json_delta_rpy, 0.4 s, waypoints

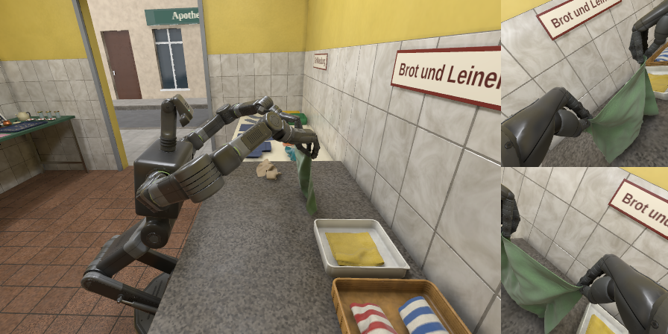R 614 -117 269, 36 24 -90, 89 20 41, 0, tips 12 45 123, 21 47 125, 6 54 128, -13 47 121, -28 49 109. L 613 112 258, 31 -31 -90, -83 37 -41, 0, tips 13 -43 124, 22 -49 125, 8 -51 127, -12 -47 122, -28 -49 109. Base. Camera 381 -968 604, 1 91 -41, 100 -3 -3

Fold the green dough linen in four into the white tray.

{"right": {"position": {"x": -30.5, "y": -0.6, "z": -20.3}, "rotation": {"roll": -0.5, "pitch": 0.5, "yaw": 0.4}, "thumb": {"thumb_x": 8.3, "thumb_y": 32.1, "thumb_z": -17.8}, "index": {"index_x": -2.9, "index_y": -18.4, "index_z": -9.8}, "middle": {"middle_x": -1.2, "middle_y": -15.8, "middle_z": -8.4}, "ring": {"ring_x": 0.1, "ring_y": 0.5, "ring_z": -0.1}, "little": {"little_x": 0.5, "little_y": 0.4, "little_z": 0.0}}, "left": {"position": {"x": -30.8, "y": -0.3, "z": -18.5}, "rotation": {"roll": 0.5, "pitch": 0.5, "yaw": -0.5}, "thumb": {"thumb_x": 6.7, "thumb_y": -32.5, "thumb_z": -18.2}, "index": {"index_x": -2.8, "index_y": 18.3, "index_z": -9.5}, "middle": {"middle_x": -3.1, "middle_y": 13.8, "middle_z": -7.7}, "ring": {"ring_x": 0.0, "ring_y": 0.1, "ring_z": 0.0}, "little": {"little_x": 0.1, "little_y": 0.1, "little_z": -0.1}}, "base": {"forward": 0.0, "left": -0.1, "turn_left": 0.0}}
